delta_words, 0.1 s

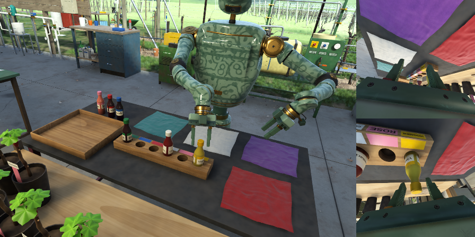R 122 519 751, -3 82 -57, 100 0 -5, 52. L 427 505 846, -56 82 10, -17 0 -99, 59. Base. Camera 666, 3 48 88, 100 -5 0

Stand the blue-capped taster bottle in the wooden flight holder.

R up 1 L right 0 B500500500
